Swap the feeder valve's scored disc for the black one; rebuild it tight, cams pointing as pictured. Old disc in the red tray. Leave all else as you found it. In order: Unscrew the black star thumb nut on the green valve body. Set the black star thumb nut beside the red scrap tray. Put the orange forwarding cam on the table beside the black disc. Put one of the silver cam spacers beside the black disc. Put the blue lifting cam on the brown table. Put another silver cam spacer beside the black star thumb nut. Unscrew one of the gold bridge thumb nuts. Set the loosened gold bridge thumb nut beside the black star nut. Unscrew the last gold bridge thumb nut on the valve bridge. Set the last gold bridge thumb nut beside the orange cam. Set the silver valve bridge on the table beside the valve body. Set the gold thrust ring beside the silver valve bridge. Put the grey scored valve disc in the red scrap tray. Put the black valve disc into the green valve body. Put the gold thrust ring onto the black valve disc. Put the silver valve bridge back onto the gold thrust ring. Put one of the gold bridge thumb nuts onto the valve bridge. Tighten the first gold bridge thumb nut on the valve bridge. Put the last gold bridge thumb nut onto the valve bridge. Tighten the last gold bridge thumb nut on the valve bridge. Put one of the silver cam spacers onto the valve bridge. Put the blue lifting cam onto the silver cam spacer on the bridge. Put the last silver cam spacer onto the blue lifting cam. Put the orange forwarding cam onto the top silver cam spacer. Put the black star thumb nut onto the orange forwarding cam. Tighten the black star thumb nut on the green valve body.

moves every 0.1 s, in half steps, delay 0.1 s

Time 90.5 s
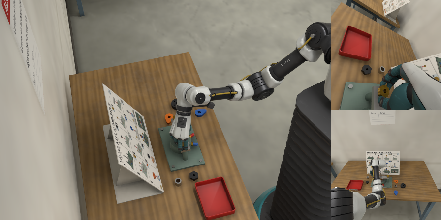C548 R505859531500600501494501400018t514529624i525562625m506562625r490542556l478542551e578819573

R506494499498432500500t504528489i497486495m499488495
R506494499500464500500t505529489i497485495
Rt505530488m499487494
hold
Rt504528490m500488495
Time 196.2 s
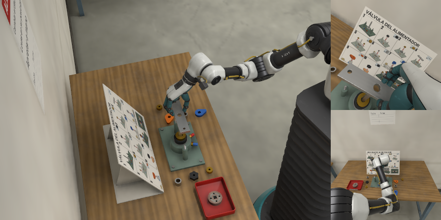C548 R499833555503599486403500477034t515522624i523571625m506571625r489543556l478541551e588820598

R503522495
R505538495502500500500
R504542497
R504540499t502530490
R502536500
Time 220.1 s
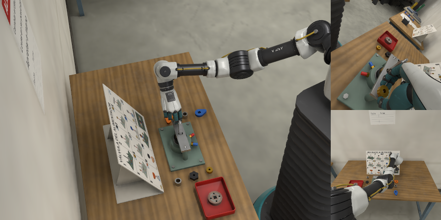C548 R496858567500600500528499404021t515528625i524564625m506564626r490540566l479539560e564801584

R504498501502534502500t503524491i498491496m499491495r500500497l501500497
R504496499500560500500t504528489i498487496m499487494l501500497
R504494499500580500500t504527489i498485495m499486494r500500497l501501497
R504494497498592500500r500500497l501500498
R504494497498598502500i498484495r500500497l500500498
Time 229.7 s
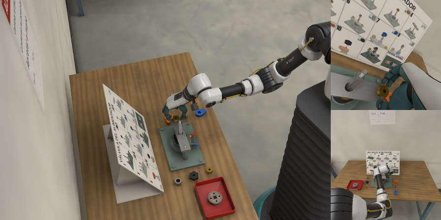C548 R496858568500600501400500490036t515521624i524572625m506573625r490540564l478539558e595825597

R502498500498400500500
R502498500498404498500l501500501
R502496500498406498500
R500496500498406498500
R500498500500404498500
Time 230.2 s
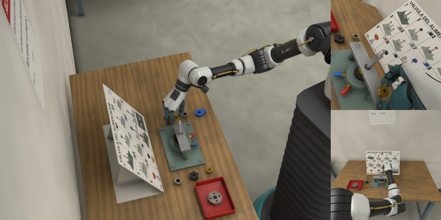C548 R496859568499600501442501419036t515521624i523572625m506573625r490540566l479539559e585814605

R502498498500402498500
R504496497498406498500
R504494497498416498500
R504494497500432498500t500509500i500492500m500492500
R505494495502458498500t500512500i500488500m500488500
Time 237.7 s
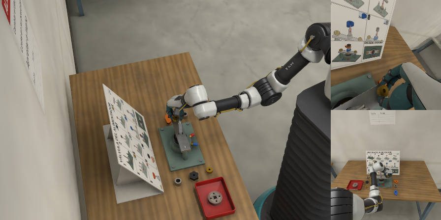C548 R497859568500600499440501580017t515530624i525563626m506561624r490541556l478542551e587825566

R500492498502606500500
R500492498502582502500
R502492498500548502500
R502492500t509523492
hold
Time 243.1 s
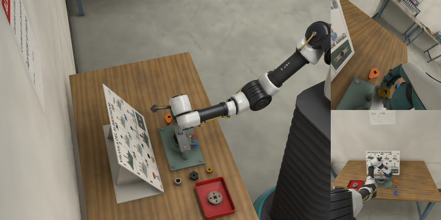C548 R496859568500600500500500600015t503532622i524560624m507564624r490540560l479540554e576816557

Rt521529489m499485494r500501497l500500498
hold
Rt521527489i497489496m500488495r500501498l500501499
Rt516521493i497491497m499491496
Rt506507499i499497499m500497499r500500501
Rt499499500i500501500m500501500l500499501
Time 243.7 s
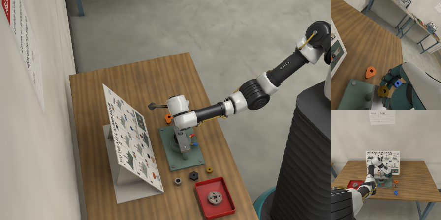C548 R496859568500600500504500600015t505532623i525562625m506562624r490542557l478541552e575815556

Rt500497500i500503500m500503500
R502494500t500495500i500505500m500505500
R502482498t506488500i500512500m500512500r500499503l501499503
R502470498500498500500t510487501i499509500m500508501r500498503l501499504
R508462497500484500500t509492501r500499506l501500503
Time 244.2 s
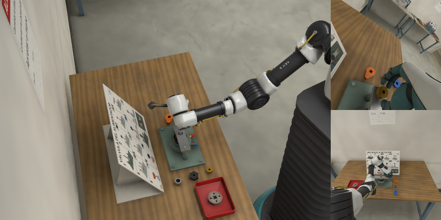C548 R496856568500600500505500600037t509521623i525573625m506573624r490540560l479539555e575814556

R515464494500466500500t505499501m500501501l500500502
R528470485500448500500l500500502
R539474478500436500500t501502500i500501500r500501503l500500503
R544480473500432500500t501506499i500499500m500497499r500501501
R546486468500430500500t501501500i500499501m500499500r500500501
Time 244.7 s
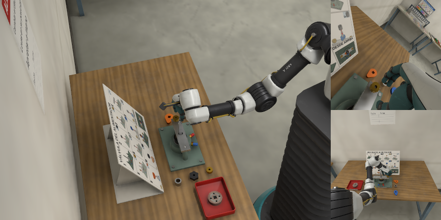C548 R503849564500600500462500592038t514521624i524574625m506573625r490540565l479539559e587825561

R543490467500432500500t501505499i500498500m500497499
R541492467500432500500t501510499i499495500m500495499r500500497l500500498
R541494465500432500500t500499501i500499500m500501500r500500501l500500501
R541498463500430500500i500501500r500500501
R538500461500430500500
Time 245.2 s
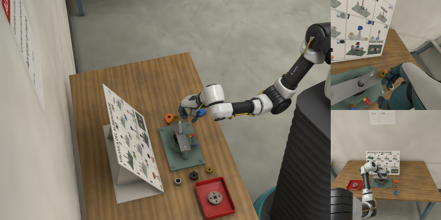C548 R513848556500600500416500554033t515524624i524572625m506572625r490540566l478539559e603834566

R536500462500432500500
R536502460500432500500
R534502460500432500500
R532504458500430500500
R530506457500430500500
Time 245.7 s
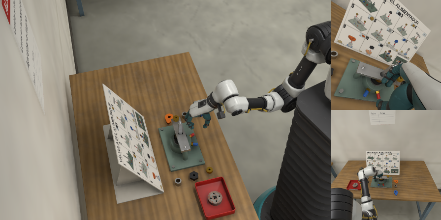C548 R521850546500600501400500497036t515521625i524573625m506573625r490540566l478539560e612837572

R527510455500430498500
R525512454498430498500
R521512456498434500500
R519514456498438500500
R519518452500452500500
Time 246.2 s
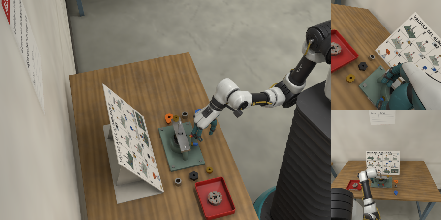C548 R527853535499600500418500443036t515521625i524573625m506573625r490540566l478539560e613837578

R516524449500468498500
R514538433500484498500
R510554423
R505568428
R501572445
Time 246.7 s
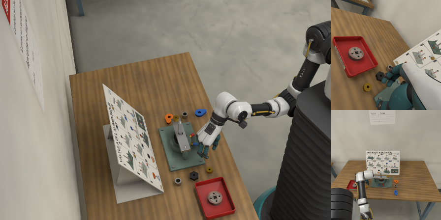C548 R530865519501600500428500431036t515521625i524573625m506573625r490540566l478539560e618838561

R498558472
R498540488
R500518498
R504506497
hold
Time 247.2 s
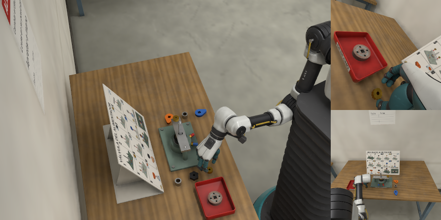C548 R529874516500600500428500431036t515521625i524573625m506573625r490540566l478539560e619838558

hold
hold
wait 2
R500500500
hold
R502500498
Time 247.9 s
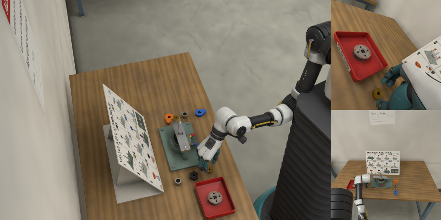C548 R529874515500600500428500431036t515521625i524573625m506573625r490540566l478539560e619838558

hold
hold
hold
R502506500
R502514500
R502524500
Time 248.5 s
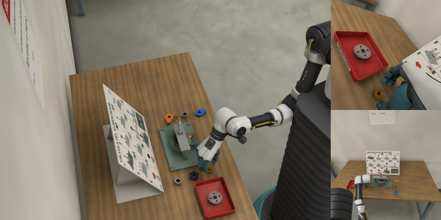C548 R530876515500600500428500431036t515521625i524573625m506573625r490540566l478539560e620838558

R502528498
R502526498
R502518498t500507499i500495500m500495500
Rt500512499i500489500m500489500
R502502500t500511500i500489500m500489500
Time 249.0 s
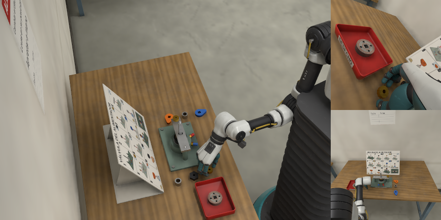C548 R529882515500600500428500431031t515524624i524570625m506571625r490540566l478539560e620838558

Rt500503500i500495500m500495500
Rt501503499m500499499l501500499
R502498500t502516495i498493498m500494497r500500498l501500498
R502496500t503527490i498488496m500489495r500500497l501500497
R502486500t503529488i498485495m500487494
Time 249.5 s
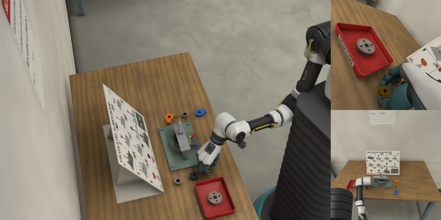C548 R530882515500600500428500431019t515530624i524565626m506564625r490540565l479539559e620838559

R502470498500498502500t503529488i498483494m499485494r500500497l501500497
R500452498500490502500r500500497
R498436498500478500500l500500498
R492426503500460500500m500486494r500500497l500500498
R485422508500444500500
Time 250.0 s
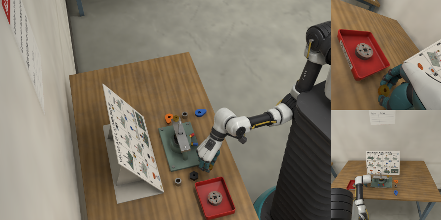C548 R529872515500600500435500424017t515532624i524565625m505563625r491540561l479539555e616837561

R474426516500436500500r500500497l500501498
R465432524500434498500
R456442529500436498500
R449448534500434498500r499501499l500501498
R443458537500434500500
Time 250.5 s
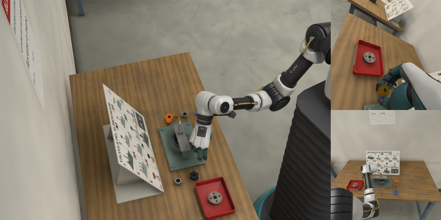C548 R521857521500600500483500401017t515531624i524564625m506563625r491540558l479540553e591828571

R440466540500436500500
R443478537500442500500m500487494r500501499l500501499
R450486532500450500500
R467492523500464500500
R480492515500476500500t504527489r500502499
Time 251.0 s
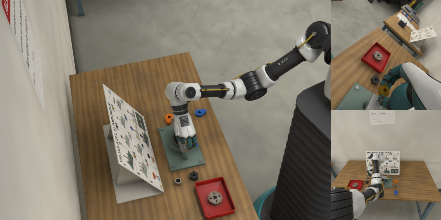C548 R507851530500600500532500405017t515531624i525564625m507563625r490541556l478542551e571812568

R493494507500488500500
hold
R502496500
hold
hold
R502506500
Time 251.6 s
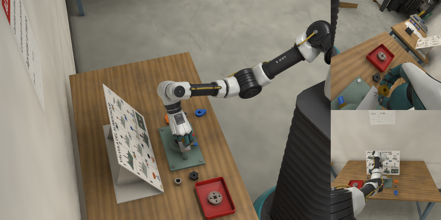C548 R505851531500600500540500408018t515531624i525564625m507563625r490543556l478542551e569810567

R502516500
R502522500
R502522500
R502518500
R504512499500500502500
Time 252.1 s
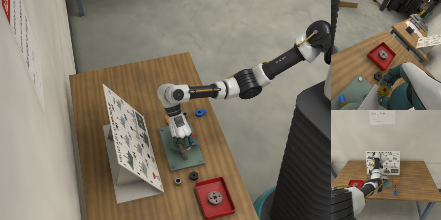C548 R504856531500600500540500408018t515531624i525564625m507563625r490543556l478542551e569810566

R504504499
R504500499
hold
hold
hold
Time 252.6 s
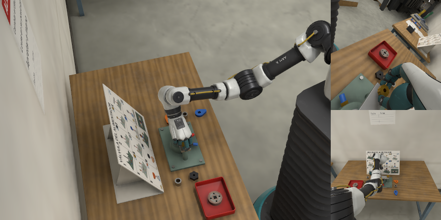C548 R505858531500600500540500408018t515531624i525564625m507563625r490543556l478542551e570810566

hold
R504492499
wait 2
R504496499
R504500499500506500500
R504502499500532500500
R504500499500564500500
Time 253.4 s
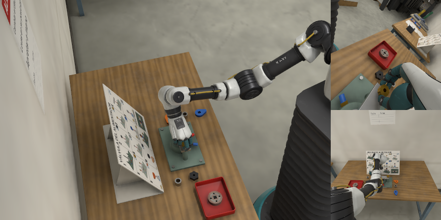C548 R505858531500600500537500407018t515531624i525564625m507563625r490543556l478542551e571812567

R506500501500592500500t505528489m499488495
R506500501500610500500
R506500499500618500500
R506500497500622500500
R506500497500620502500
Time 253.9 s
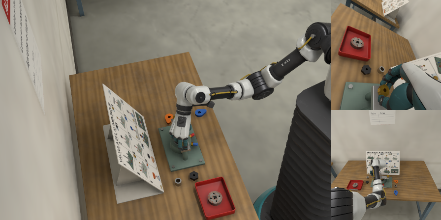C548 R505858532500600500454501411018t515531624i525564625m507563625r490543556l478542551e590827576

R506500497500616502500
R506500497500616502500
R506500497500616500500
R506500497502616500500
R504500497502618500500
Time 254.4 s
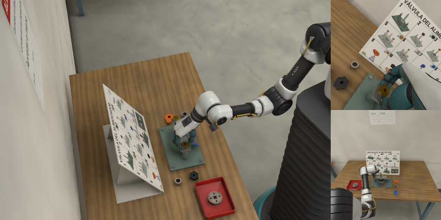C548 R505858531500600499400500490018t515531624i525564625m507563625r490543556l478542551e602833556

R504500497502620500500
R504500497502622500500
R503500495502622500500
R503500495502620500500
R502500498502610498500
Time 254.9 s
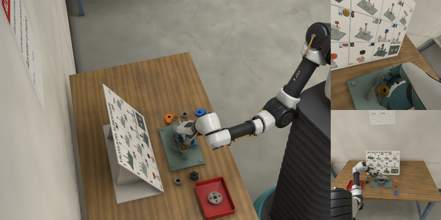C548 R505858531500600499441500580018t516531624i525564625m507563625r490543556l478542551e593822539

R502500498502594498500
R504500499502560498500
R504498499502528500500
hold
hold
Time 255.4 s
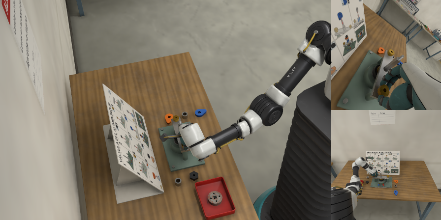C548 R505858531500600500492500600018t515531624i525564625m507563625r490543556l478542551e583813534

R502496502t504524491i497486495m499490496
R500494502500494498500t502510497i499494498m500496498
R500494502500466498500t500499500i500501500m500501500
R502494502500436500500t500498500i500503500m500503500
R502494500500406502500t500496500i500505500m500505500
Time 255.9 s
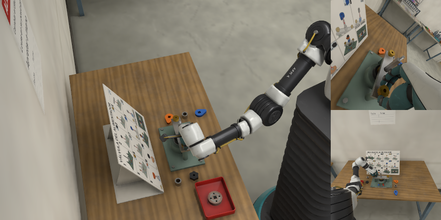C548 R505858531501600500478500598021t516529624i525565625m506564625r490543556l478542551e587817536

R504496499500390502500t499492500i500508500m500509500r500499504l500499503
R504498499500384500500t499491500i500505500m500508500
R504498499500382500500t499495500m500504500r500498507l501498506
R502496500500382502500t500499500i499500500l500499503
R502496500500380502500r500500504l501498503
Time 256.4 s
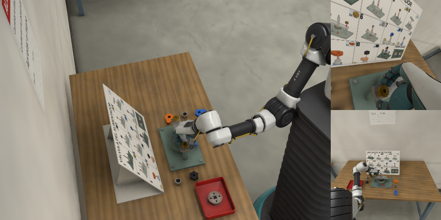C548 R505858531501600500408501539038t515520624i524572625m506573625r490541561l478540555e601831549

R502496500500382500500r500500502l501499503
R502496498498384500500r500500502
R502496498498386500500l500500502
R502498498498388498500r500499501
R502496498500386498500r500499501l500500501
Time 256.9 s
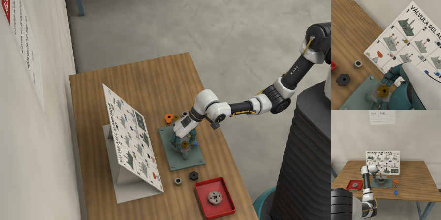C548 R505858531499600501418500443036t515521624i523572625m506573625r490541565l479539559e595830571

R502496500500382498500
R502496500498382498500
R502496500497382496500
R502494498497390496500
R504494497498406498500t500504500i500497500m500497500
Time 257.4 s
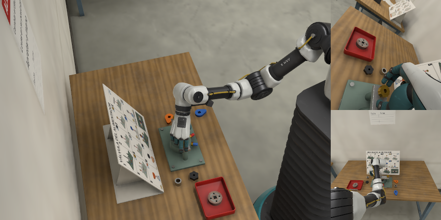C548 R505858531499600501504501400036t515521624i523572625m506573625r490540566l479539560e576817571

R506494497498438498500t500512500i500488500m500489500
R506494499500472500500m500489500
Rt500503500i500499500m500499500
R504496501500502500500t501510496i499497498m500499498r500501498l500501498
R502496500500528500500t503522492i498492496m499493496r500500497
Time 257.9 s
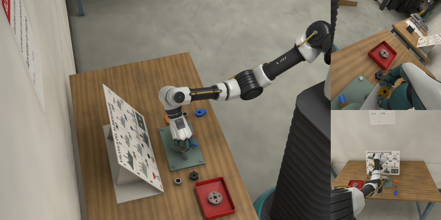C548 R505858531499600500539500408023t515528625i524565626m506566625r490540566l479539560e570811566

R502496498500558500500t504529488i498487495m499488494l501500497
R504494497500588500500t503526490r500500497l501500497
R504494497500608500500t503527490i498486496m500488496r500500497
R504494497500616500500l500500498
R502494498498618500500r500500497l500500498
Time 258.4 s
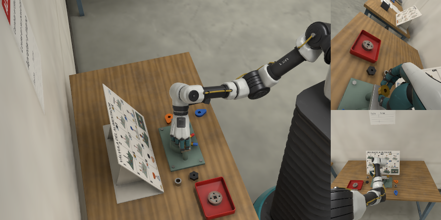C548 R505858531500600501476501403018t515531624i523564625m506564624r491540561l479540555e585824576

R502494498500618502500t503527489i498486495l500500498
R502496498500616502500
R502494498500614502500r499501498l500501498
R502494498502614500500
R500496498502616500500
